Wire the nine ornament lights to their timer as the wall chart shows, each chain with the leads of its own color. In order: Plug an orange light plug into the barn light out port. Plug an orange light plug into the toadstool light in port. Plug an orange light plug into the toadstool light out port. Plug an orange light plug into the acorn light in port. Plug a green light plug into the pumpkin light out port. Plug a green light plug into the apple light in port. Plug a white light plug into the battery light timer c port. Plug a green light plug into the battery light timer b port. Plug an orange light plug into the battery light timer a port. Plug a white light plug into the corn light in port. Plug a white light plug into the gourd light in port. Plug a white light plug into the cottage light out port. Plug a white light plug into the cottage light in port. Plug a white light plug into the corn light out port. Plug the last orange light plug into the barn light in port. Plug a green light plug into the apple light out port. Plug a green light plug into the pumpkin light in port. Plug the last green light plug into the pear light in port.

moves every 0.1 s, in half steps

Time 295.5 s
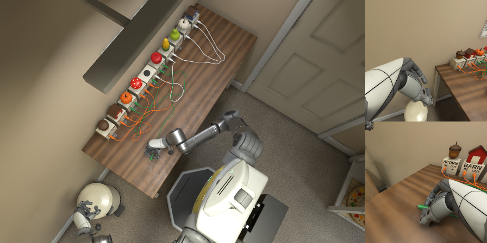C574 R476875302483584449405500531000t518540621i520561622m507549568r489546560e591849351 L413828237530584546584500446005t517464622i518434624m507453580r489456572e465805126

R518468535500520500500t501510496i501491496
R524472554500526500500t501510496
R532476573502530500500t501512495i501488494r500500501
R535478584502530500500t502515494i503486492
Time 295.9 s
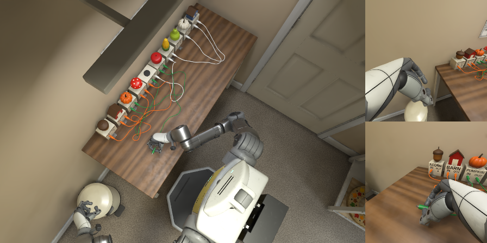C574 R479869311476584451411500545000t518539621i519561623m507549567r489547559e598849349 L413828237530584546584500446005t517464622i518434624m507453580r489456572e465805126

R538482596502530500500t501517493i503484491m500500501e554478513
R541486604502530500500t502519492i504482490e555474517
R542488606500530500500t502521490i502480488
R542488606500530500500t503522490
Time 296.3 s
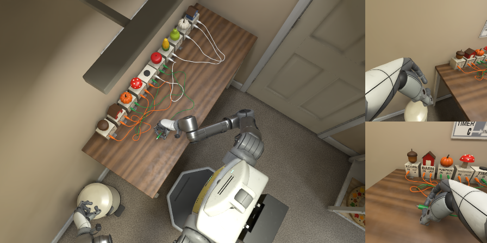C574 R487866334465584459424500565000t518539622i519560622m507549568r489547560e610844352 L413828237530584546584500446005t517464622i518434624m507453580r489456572e465805126

R540490606502530500500t503523489i504480488
R540492606502530500500t503523490
R540494606502530500500t503523489e536478504
R540496608502530500500t503523489e530478508
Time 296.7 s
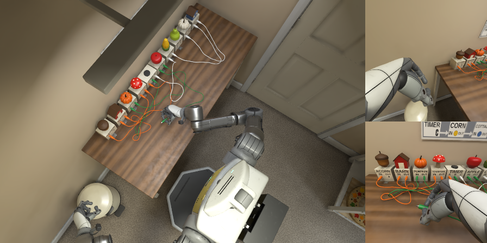C574 R495864357458585468440500580000t518540622i519560623m507549568r489547560e619840353 L413828237530584546584500446005t517464622i518434624m507453580r489456572e465805126

R538498606502530500500t503523489
R538498606502530500500t503523489
R538498606502532500500t503523489
R538498608502532498500t503523489
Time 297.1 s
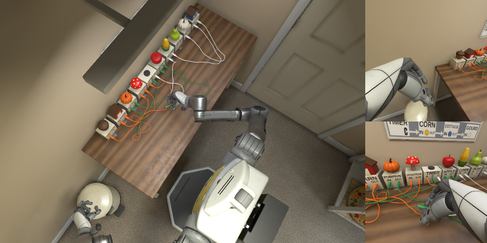C574 R502863380452585478458500591000t518540622i519560623m507549568r489547560e624837354 L413828237530584546584500446005t517464622i518434624m507453580r489456572e465805126

R536500607502530498500t503523489e500490510
R536500607502530500500t503523489e496492511
R536502609502532500500t503523489e492496510
R534502607502532500500t503523489
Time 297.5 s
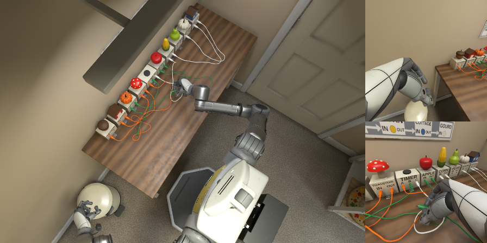C574 R508864400449585487476500597000t518540622i519560623m507549568r489547560e624835356 L413828237530584546584500446005t517464622i518434624m507453580r489456572e465805126

R532502608502530498500t503523489
R532502608502530498500t503523489
R532504608502532500500t503523489e467500519
R529504606502532500500t503523489
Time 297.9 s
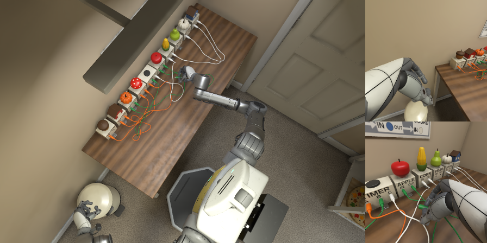C574 R515864427448586500500500600000t518540622i519560623m507549568r489547560e619834359 L413828238530584546584500446005t517464622i518434624m507453580r489456572e465805126

R528506607502532498500t503523489
R526506609502530498500t503523489i504480489
R522508610502530500500t503523489e441494529
R520508608502532500500t503523489e435490531
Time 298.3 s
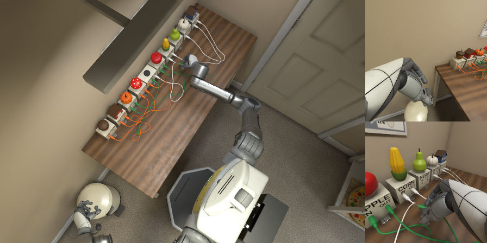C574 R520866450450586510521500598000t518540622i519561623m507549568r489547560e610833364 L413828238530584546584500446005t517464622i518434624m507453580r489456572e465805126

R516508601502532498500t502523489i504480488
R510510592502532498500t502523489
R502510575502530500500t502523489
R495510561502530500500t503522489
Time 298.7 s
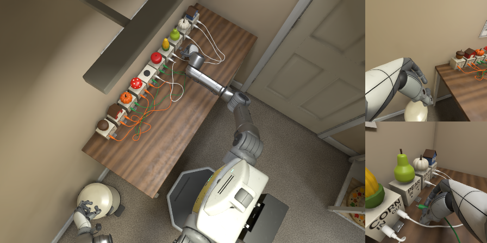C574 R522868470454586521542501591000t518540622i520561623m507549568r489547560e595831370 L413828238530584546584500446005t517464622i518434624m507453580r489456572e465805126

R489510541502526498500t503522489
R483508526502518498500t503523489
R488504511502510498500t503523489
R497500503t502520491i503482490
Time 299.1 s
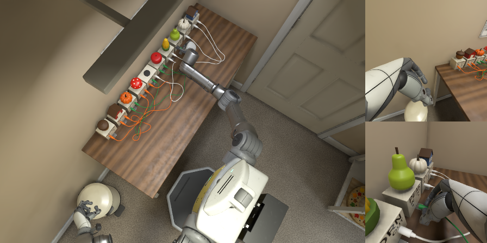C574 R520870477458587527554500584000t518540622i520561623m507549568r489547560e583830372 L413828238530584546584500446005t517464622i518434624m507453580r489456572e466805126

Rt502518491i503484491m500500499
Rt501513495i501489495r500500499
Rt501510496i502492497
Rt501510496
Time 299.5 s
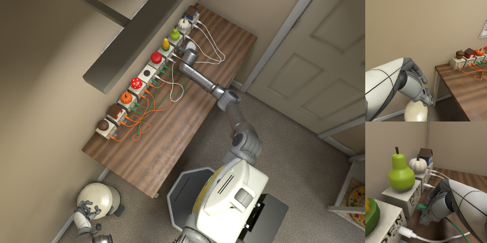C574 R520870477458587527554500584000t518540622i519561624m507549567r489547559e583830372 L413828238530584546584500446005t517464622i518434624m507453580r489456572e466805126

R500498498t501510496i502491496
R499498496
hold
hold
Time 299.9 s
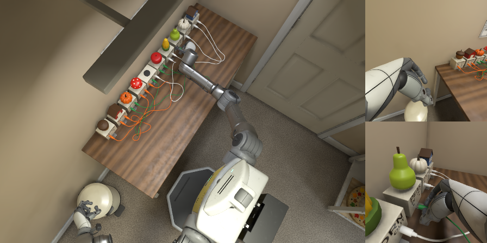C574 R520870477458587527554499584000t518540622i520561624m507549567r489547559e583830372 L413828238530584546584500446005t517464622i518434624m507453580r489456572e466805126

hold
R498500500501506504500
R494502501504510507500
R490500502
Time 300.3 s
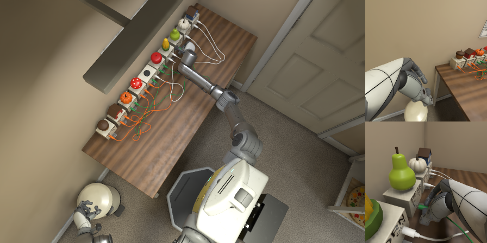C574 R519871477457585530558500582000t518540622i520561624m507549567r489547559e581831371 L413828238530584546584500446005t517464622i518434624m507453580r489456572e466805126

R493498504
R493498504
R495498503
R495498503t501511495i501489494m500500501r500500501
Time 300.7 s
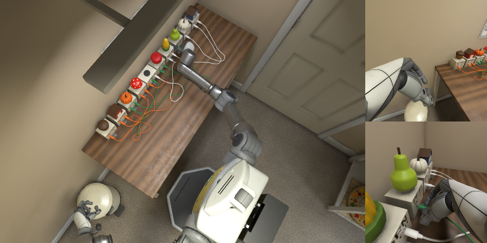C574 R518871478457585531558500582000t518540622i519561624m507549567r489547559e579830371 L413828237530584546584500446005t517464622i518434624m507453580r489456572e466805126

R495498503t502514494i502487493
R493498504t502516493i503485492
R493498504t502519492i503483491
R493498504t502521491i503481489
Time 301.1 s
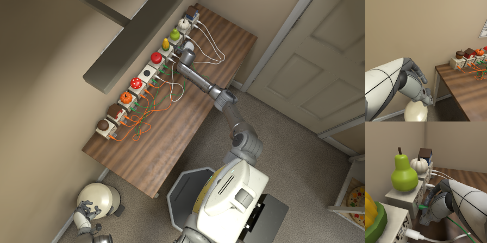C574 R517871479457585531558500581000t518540622i522560623m507549568r489547560e578830372 L413828237530584546584500446005t517464622i518434624m507453580r489456572e465805126

Rt503523489i502479487
R490498502t503523489i502480488
R491498504t503523489
R489496505t503523489
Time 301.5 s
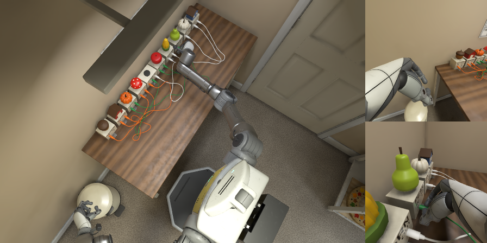C574 R517871479457585531558500582000t518539622i519560623m507549568r489547560e577830372 L413828237530584546584500446005t517464622i518434624m507453580r489456572e465805126

R489496506t503523488
R487498507t503523489
Rt503523489
R487496507t502523490i504480487
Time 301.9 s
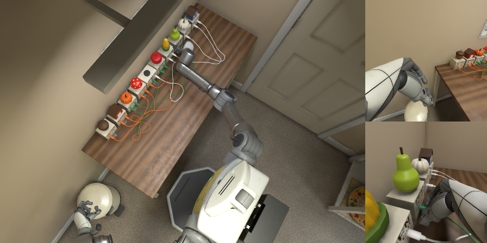C574 R517871479457585531558500582000t518539622i519560623m507549568r489547560e576829372 L413828237530584546584500446005t517464622i518434624m507453580r489456572e465805126

Rt502523490
R492496502t502523490
R498498498t503523490
Rt503523490
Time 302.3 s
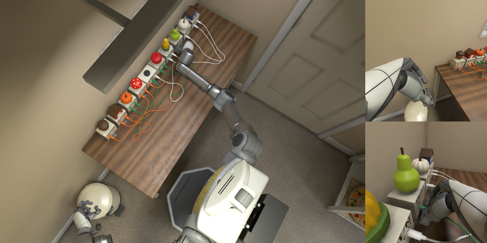C574 R516871479457585531558500582000t518539622i520560623m507549568r489547560e577830372 L413828238530584546584500446005t517464622i518434624m507453580r489456572e465805126

R498498498t503523490i504479487
Rt503523490
Rt502523489
Rt503523489
R498496500t502523489
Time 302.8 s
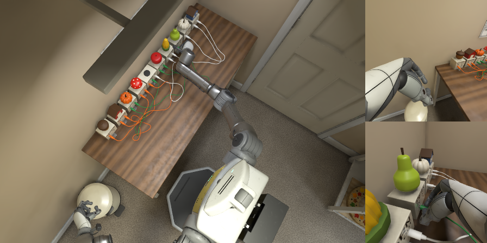C574 R516871479457585531558500582000t518540622i519560623m507549568r489547560e577830372 L413828237530584546584500446005t517464622i518434624m507453580r489456572e465805126

R496496501t502523489
Rt502523489
R494494501t502523489
R493494504t502523489
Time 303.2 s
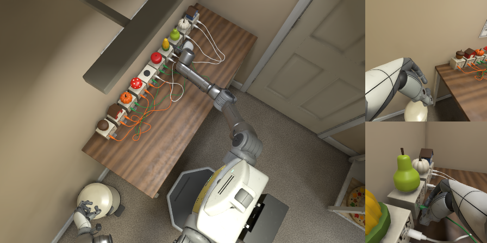C574 R516871479457585530558500582000t518539622i519560623m507549568r489547560e577830372 L413828237530584546584500446005t517464622i518434624m507453580r489456572e465805126

Rt502523489
R491496504t502523489
R489496506t502523489
Rt502523489
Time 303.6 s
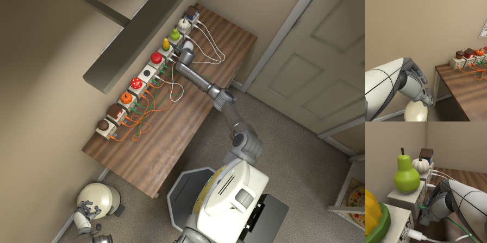C574 R516871479457585530558500582000t518539622i519560623m507549568r489547560e576829372 L413828237530584546584500446005t517464622i518434624m507453580r489456572e465805126

R489496506t502523489
R491498504t502523489
Rt502523489
R491498504t502523489
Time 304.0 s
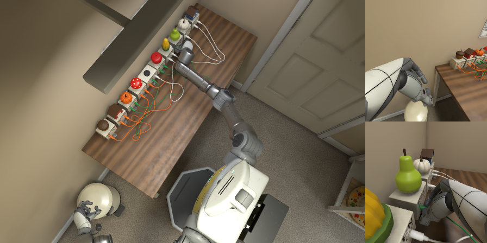C574 R515870480457585531558500582000t518539622i519560623m507549568r489547560e575829372 L413828237530584546584500446005t517464622i518434624m507453580r489456572e465805126

R493500504t502523489
R496500501t502523489
R500500498t502523489e505498503
Rt502523489
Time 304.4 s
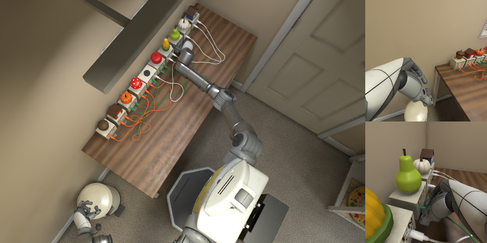C574 R515870480457585531558500582000t518539622i519560623m507549568r489547560e576829372 L413828237530584546584500446005t517464622i518434624m507453580r489456572e465805126

Rt502523489
Rt502523489
Rt502523489
Rt502523489
R502500498t502523489
Rt502523489
R503500497t502523489
Rt502523489
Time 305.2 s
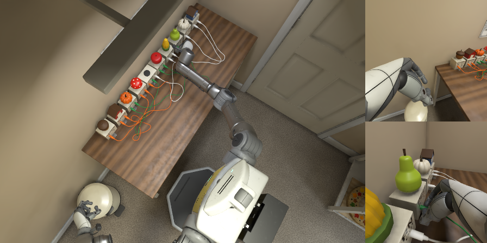C574 R515870480457585531558500582000t518540622i519560623m507549568r489547560e577829372 L413828237530584546584500446005t517464622i518434624m507453580r489456572e466805126

Rt502523489
Rt502523489
Rt501517492i503484490
R500500498t500506498i501494497
R498498500t500499500i499500500
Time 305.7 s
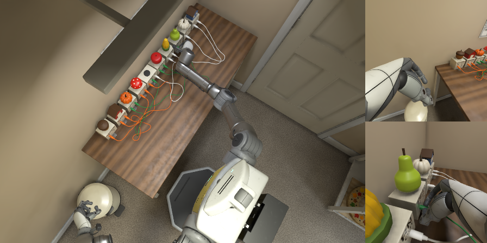C574 R516870480457585531558500582000t518539622i520560623m507549568r489547560e577829372 L413828237530584546584500446005t517464622i518434624m507453580r489456572e466805126

Ri499501500
Rt500499500i500501500
R502488498t500499500i500501500
R507474494t499497500i499503500
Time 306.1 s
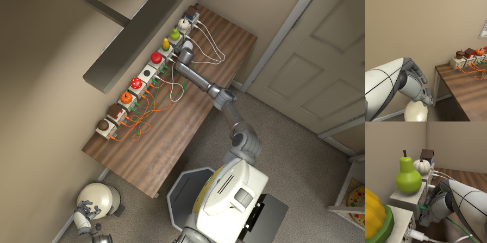C574 R515869480457585531558500582002t517537622i519562623m507549568r489547560e577829373 L413828238530584546584500446005t517464622i518434624m507453580r489456572e466805126

R520460487
R529458481t500499500i500503500m500499505r500498505
R523470485m500498508r500499505
Ri500501500m500498508r500499506
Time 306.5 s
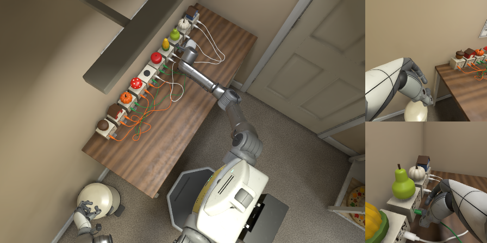C574 R519862477457585531558500582005t517536622i519566623m507547574r489546565e583829372 L413828237530584546584500446005t517464622i518434624m507453580r489456572e466805126

R502498500m500500506r500499505
Rm500500502r500498505
Rm500500502
Rm500500502r500499502
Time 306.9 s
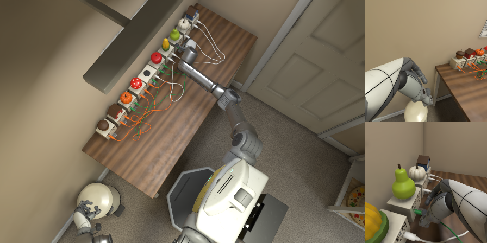C574 R519863477457585531558500582004t517536622i519566623m507547578r489544570e583829372 L413828238530584546584500446005t517464622i518434624m507453580r489456572e466805126

hold
R504496499
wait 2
R502498498
hold
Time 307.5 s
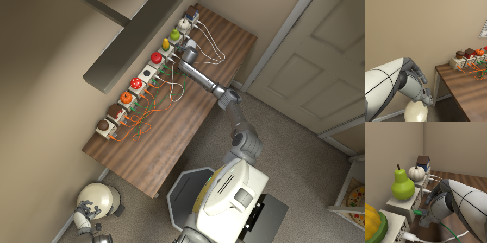C574 R520862477457585531558500582005t517536622i519566623m507547580r489543571e584829372 L413828238530584546584500446005t517464622i518434624m507453580r489456572e466805126

R512488491t499496500i499504500
R532468479t499493500i499507500
R548452469t499490500i499509500e558502495
R553448464t499491500i499509500e564498494
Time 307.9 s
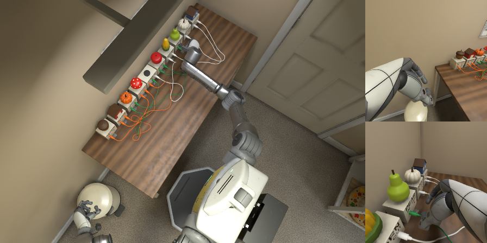C574 R525857473457585531558500582015t516529622i518573623m507547580r489543571e591830371 L413828238530584546584500446005t517464622i518434624m507453580r489456572e466805126

R553452464t499494500e562498493
R555454463e559498491
R554460466e555498490
R550462468e549494489
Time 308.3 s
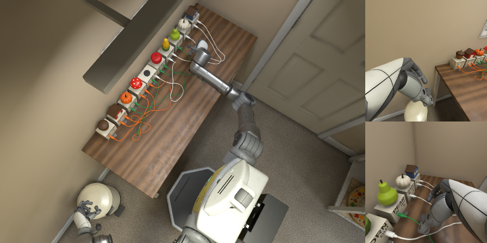C574 R536848466457585531558500582024t515523622i517579623m507547580r489543571e604830369 L413828238530584546584500446005t517464622i518434624m507453580r489456572e465805126

R541470473e539496489
R530476479e527496494
R519486486
hold
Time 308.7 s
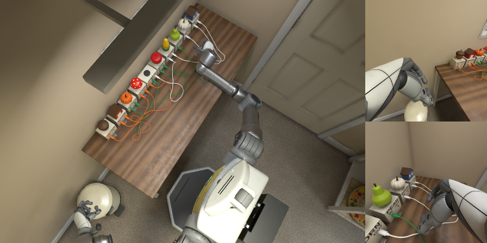C574 R543843462457585531558500582024t515523622i517579623m507547580r489543571e611829367 L413828237530584546584500446005t517464622i518434624m507453580r489456572e465805126

hold
hold
hold
hold
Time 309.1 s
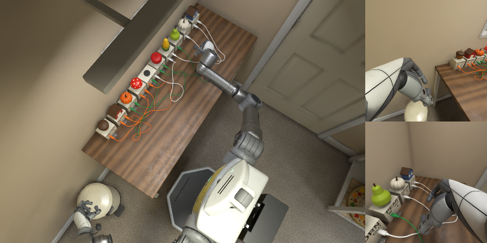C574 R543843462457585531558500582024t515523622i517579623m507547580r489543571e612829367 L413828238530584546584500446005t517464622i518434624m507453580r489456572e465805126

hold
hold
hold
hold
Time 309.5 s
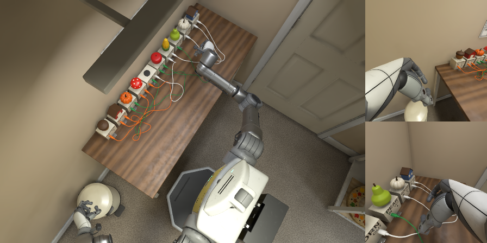C574 R543843462457585531558500582024t515523622i517579623m507547580r489543571e612829367 L413828238530584546584500446005t517464622i518434624m507453580r489456572e465805126

done
